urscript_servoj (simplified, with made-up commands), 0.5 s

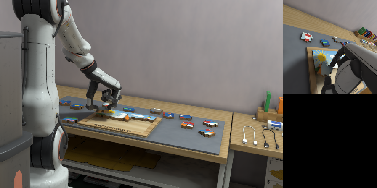R joints -15 -7 123 -55 56 64, 547 35 50, 0 1 -100, 77 -64 0, 23, tips 24 36 155, 24 98 157, 9 64 89, -14 60 80, -31 60 73. Torso joints 310. Base. Camera -592 -445 434, 93 27 -24, 29 -95 8
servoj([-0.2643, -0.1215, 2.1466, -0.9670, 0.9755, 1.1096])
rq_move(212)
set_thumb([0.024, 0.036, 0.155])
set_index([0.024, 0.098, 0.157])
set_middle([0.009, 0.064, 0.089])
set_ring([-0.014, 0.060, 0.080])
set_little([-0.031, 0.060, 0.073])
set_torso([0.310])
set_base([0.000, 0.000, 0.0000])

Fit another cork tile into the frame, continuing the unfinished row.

servoj([0.0668, -0.1592, 2.1906, -0.4608, 0.5590, 0.3604])
rq_move(240)
set_thumb([0.025, 0.051, 0.150])
set_index([0.026, 0.084, 0.151])
set_ring([-0.015, 0.060, 0.080])
set_little([-0.031, 0.060, 0.072])
set_base([0.000, 0.000, -0.0001])
